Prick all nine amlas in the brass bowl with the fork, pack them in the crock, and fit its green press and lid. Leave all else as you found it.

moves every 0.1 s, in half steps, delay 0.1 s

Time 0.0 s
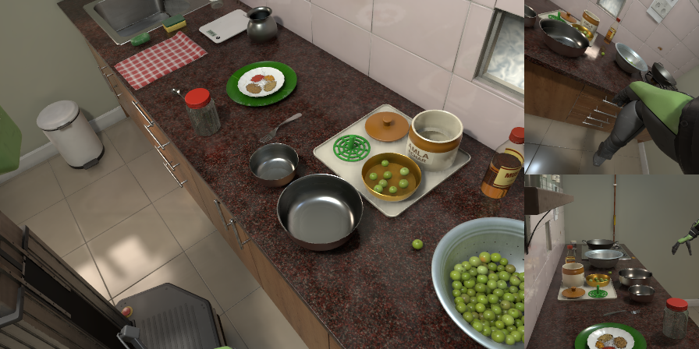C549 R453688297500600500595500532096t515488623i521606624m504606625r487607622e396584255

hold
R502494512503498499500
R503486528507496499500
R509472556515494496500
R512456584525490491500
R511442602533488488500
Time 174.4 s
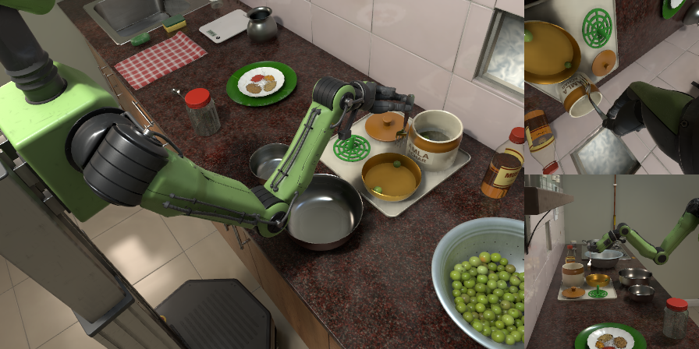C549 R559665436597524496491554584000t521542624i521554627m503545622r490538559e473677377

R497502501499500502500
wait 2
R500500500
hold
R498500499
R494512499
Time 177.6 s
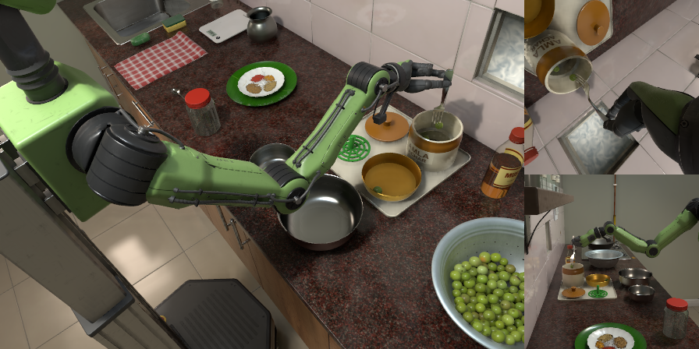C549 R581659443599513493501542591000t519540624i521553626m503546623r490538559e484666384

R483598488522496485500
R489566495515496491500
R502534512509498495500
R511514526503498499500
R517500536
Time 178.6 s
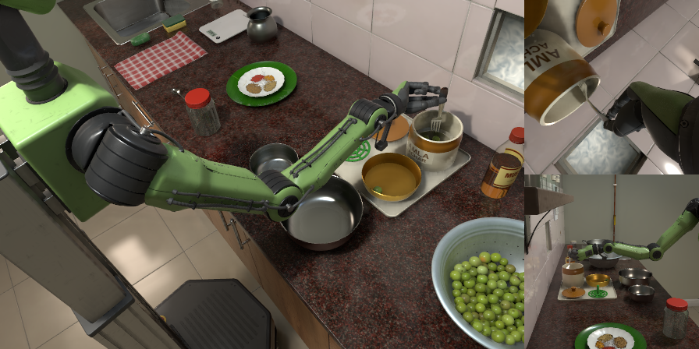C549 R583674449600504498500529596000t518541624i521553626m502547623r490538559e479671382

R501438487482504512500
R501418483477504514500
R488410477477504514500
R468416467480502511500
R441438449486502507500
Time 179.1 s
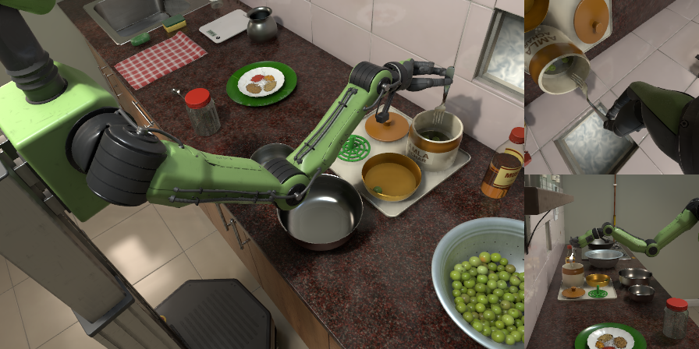C549 R582655445599514494499545589000t518541624i521553626m502547623r490538559e484665385

R417464434492502503500
R400492424497502501500
R391510419501502498500
R393536419500500496500
R401554425499496493500
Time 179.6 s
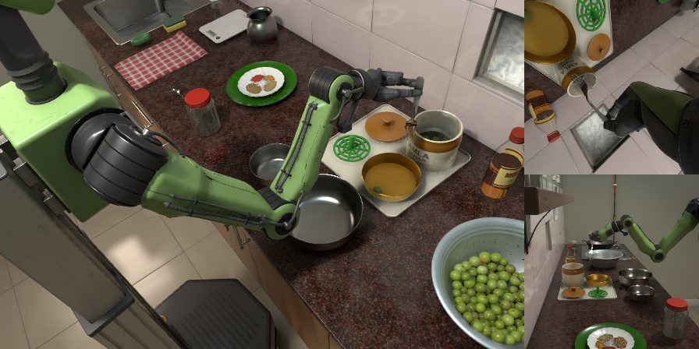C549 R557650427599515492499549587000t518541624i521553626m502547623r490538559e477675374

R419568439498494495500
R442568453500494496500
R468552473499496497500
R487532490
R496516498500498500500
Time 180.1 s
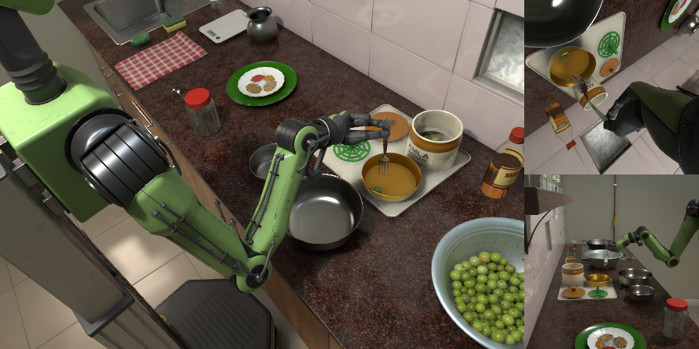C549 R541665415599510497497550586000t518541624i521553626m502547623r490538559e461687351

R498510499
hold
hold
hold
hold
R500502500505500498500
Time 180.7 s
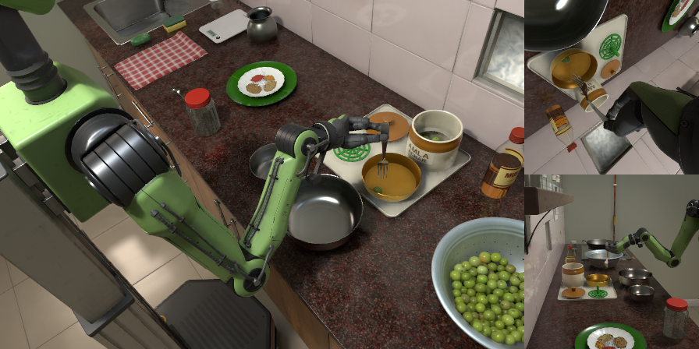C549 R541666415599510497497550586000t518541624i521553626m502547623r490538559e459687349

R499514497513498495500
R499576497511494496500
R499624497505490498500
R498568499500494500500
R499476502499502502500
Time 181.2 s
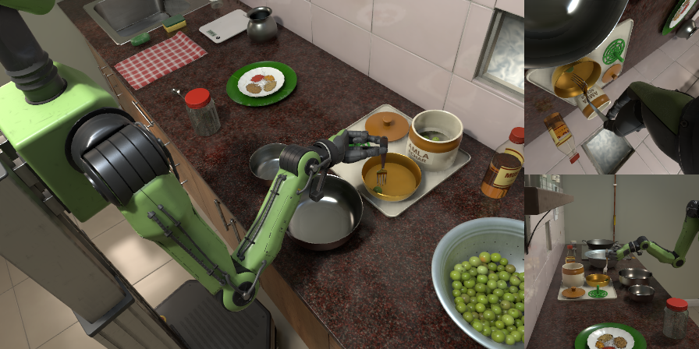C549 R541680414600508502495545589000t517540624i521553626m502547623r490538559e452688341

R511428505501510507500
R519420506502516512500
R522428509501514509500
R519442512500508504500
R513464510
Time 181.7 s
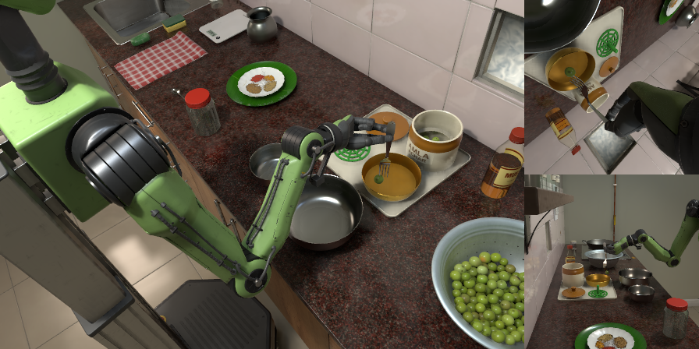C549 R544667415599514494499544590000t515540624i521553626m502548624r490538559e461686350

R507480505
hold
hold
hold
R514488508501500498500
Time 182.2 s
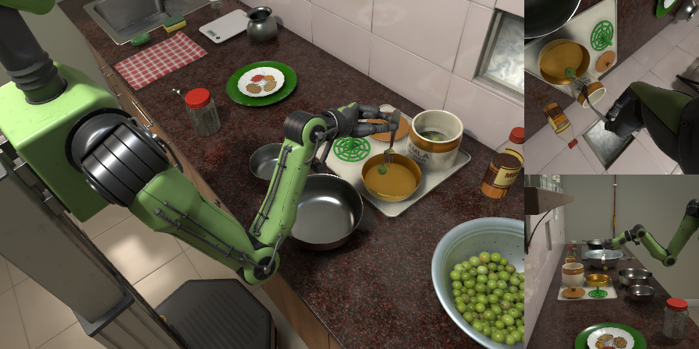C549 R546662417599514492500544590000t515540624i521553626m502548624r490538559e465685354

R529472519503502497500
R552454537505502498500
R572446555507502499500
R592452570505502498500
R601468578503500499500
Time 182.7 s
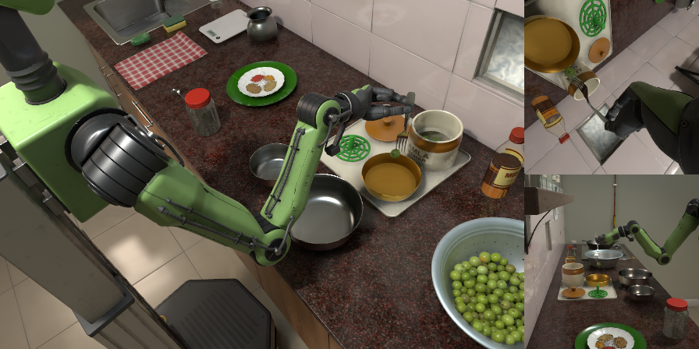C549 R556653424599513491503541591000t515540624i521553626m502548624r490538559e473680365

R601492578
R591516572500498500500
R564550549497498501500
R535580524497498503500
R512602503497498503500
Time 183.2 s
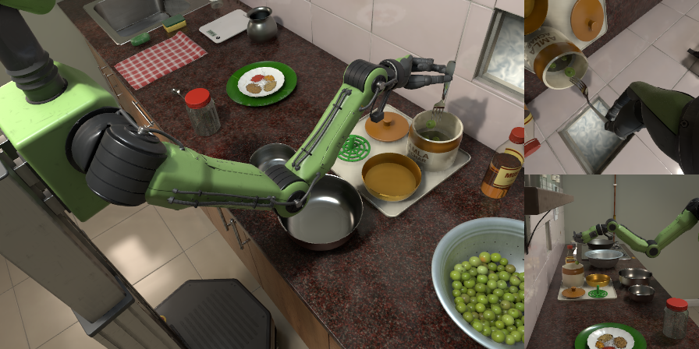C549 R581654441599513492502540592000t515540624i521553626m502548624r490538559e484667382

R499606491497498503500
R494586489
R494556489
R487528486499500502500
R478512480
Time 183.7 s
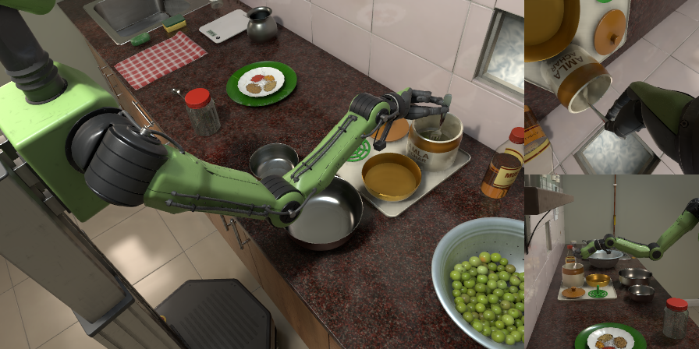C549 R582676440599515493500542591000t515540624i521553626m502548624r490538559e480672379

R474502474
R475496472500502500500
R483482480
R494470493
R508460512
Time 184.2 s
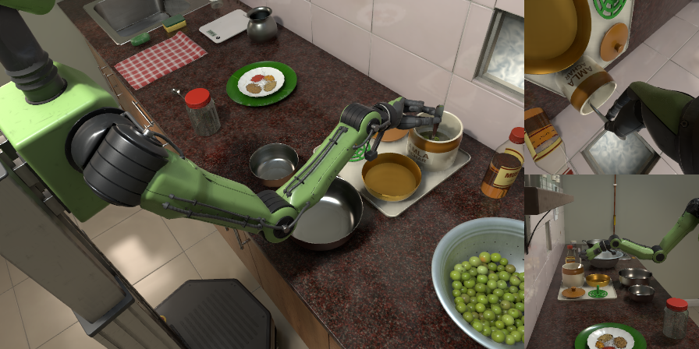C549 R576677434598516491501543590000t516540624i521553626m502547623r490538559e476676373

R519458528501498498500
R523462538509496489500
R523474538518494479500
R521488533524492473500
R522500529525492472500
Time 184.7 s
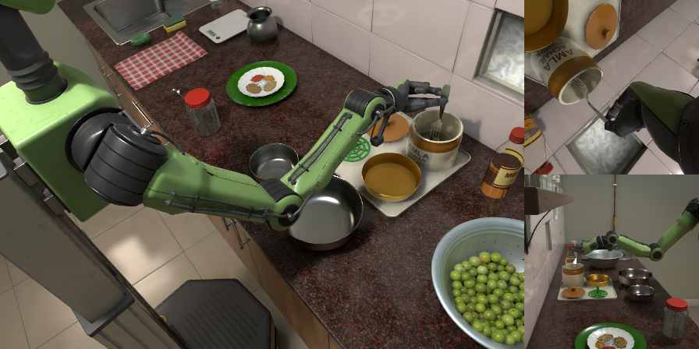C549 R581667441599508494502537593000t516540624i521553626m502548624r490538559e480672378

R532504533517496481500
R540500539508498491500
R534498536
R523502527
R513498514
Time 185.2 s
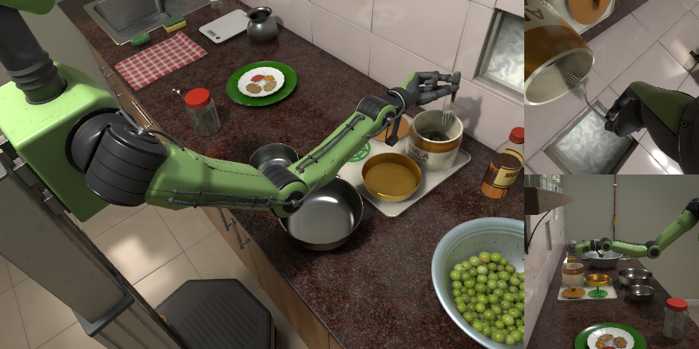C549 R589666449600494498503524597000t515540624i521552626m502549625r490538559e483667384

R503498503
R493494495m504487493
R487486490m504487492
R478472480
R472456475
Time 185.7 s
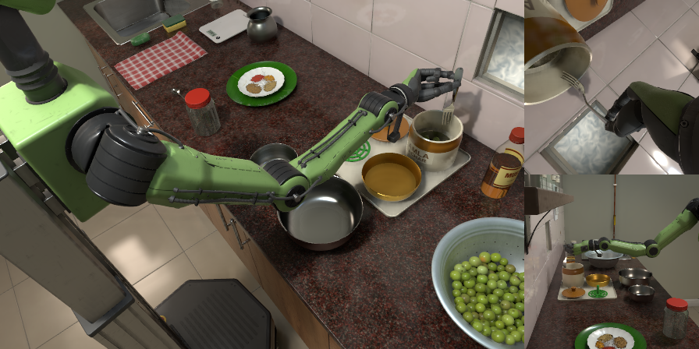C549 R590665450600495498503524597000t514540624i521551626m502550625r490538559e483666385

R472446475500502500500
R477444477
R485456485
R491472492
R495486496
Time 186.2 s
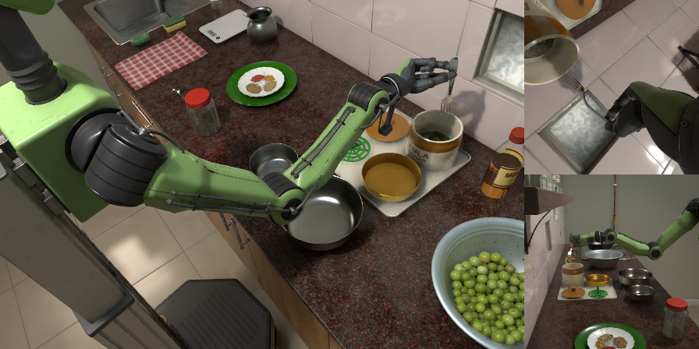C549 R583653445600495497504524597000t514540624i521552626m502549624r490538559e481670380

R499494497
hold
hold
hold
R499492502499502506500
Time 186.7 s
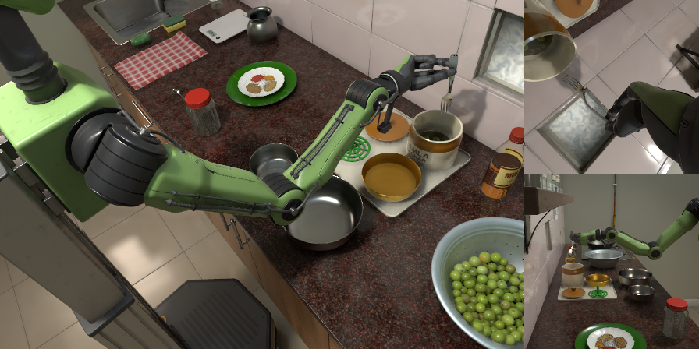C549 R583651444600495497504524597000t514540624i521552626m502549624r490538559e482670379

R498484506498504514500
R494476508495506528500
R489476511489508541500
R481486509485510550500
R473504506483510556500
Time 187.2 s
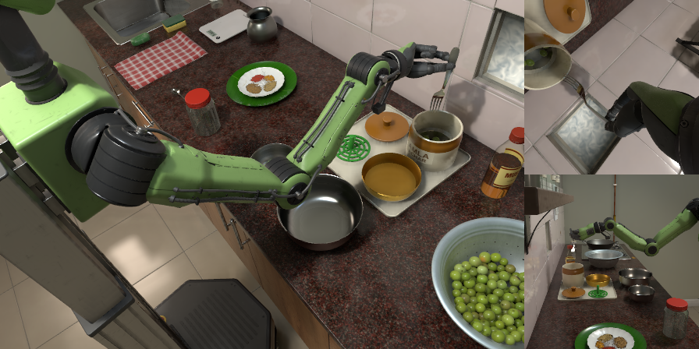C549 R581647445598518492503530595000t514540624i521552626m502549624r490538559e485664385

R463524500479510560500
R455540494475512563500
R448556489471512564500
R443566486469510563500
R436576481467510562500
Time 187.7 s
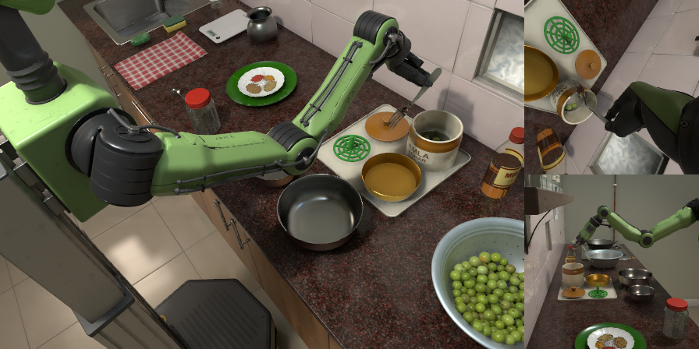C549 R569659443573563473490549587000t515540624i521552626m502549624r490538559e490650396

R429580478466510559500
R423582476464510559500
R422582473463508556500
R421580471465508552500
R422572473468506545500
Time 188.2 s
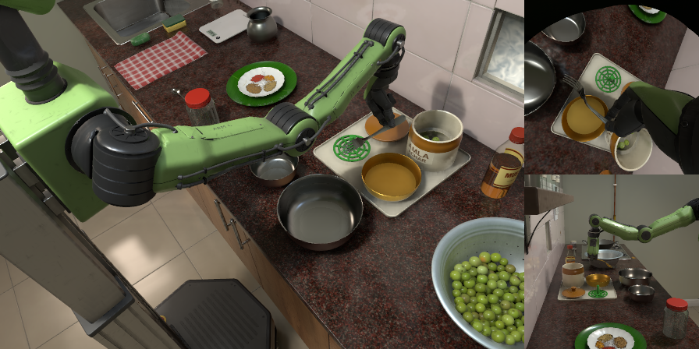C549 R548681435531577445466563569000t515540624i521552626m502549624r490538559e491643402

R441552481476504531500
R462532488485502520500
R481516494492502509500
hold
R499502502499500502500
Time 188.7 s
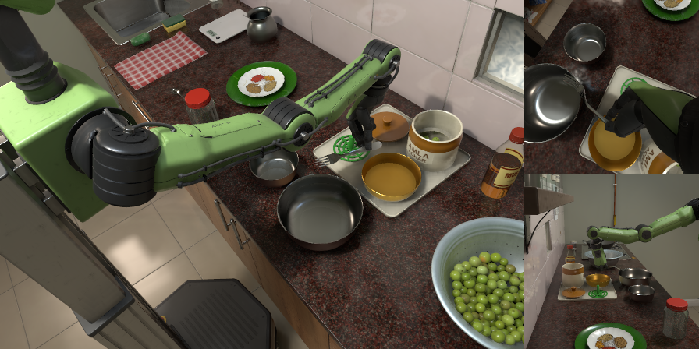C549 R536691431513572432454565560000t515540624i521552626m502549624r490538559e490641404

R499500502
hold
hold
B500500501
B500500508
B500500521
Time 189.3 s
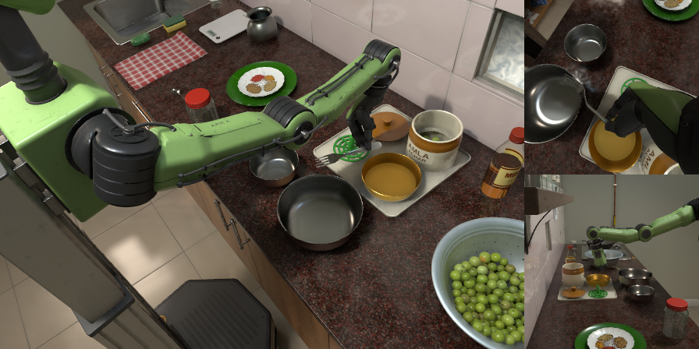C549 R536691431513572432453565560000t515540624i521552626m502549624r490538559e490640405

B500500537
R498500504 B500500551
B500500561
R497498503 B500500569
B500500573
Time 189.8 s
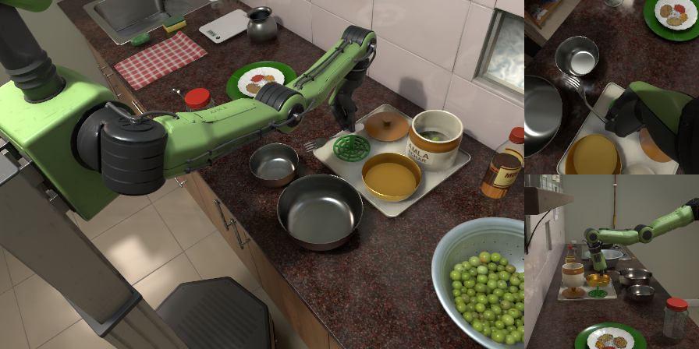C549 R526691452522572434445565553000t515540624i521552626m502549624r490538559e485640419

B500500574
B500500571
R500500500 B500500565
B500500556
B500500544
